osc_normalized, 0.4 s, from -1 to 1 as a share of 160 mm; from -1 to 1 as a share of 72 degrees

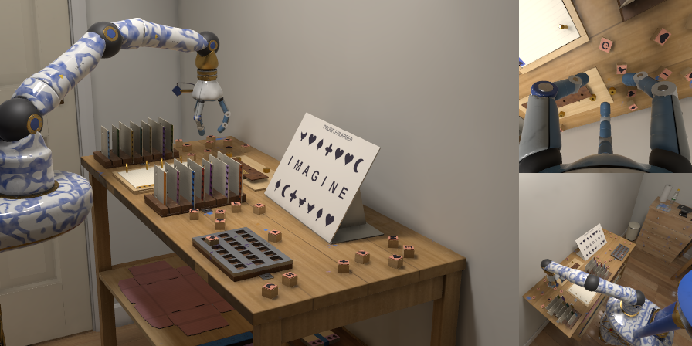R 641 189 101, -1 0 -100, 80 59 -1, 56, tips 0 -36 146, 31 18 146, -31 18 146. Base. Camera -281 -1834 679, 45 84 -31, 88 -48 0

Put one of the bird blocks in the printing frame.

[0.068, 0.181, -0.237, -0.005, 0.000, -0.317, 0.21, 0.000, 0.000, 0.000, 0.000, 0.000, 0.000, 0.000, 0.000, 0.000, 0.000, 0.000, 0.000]
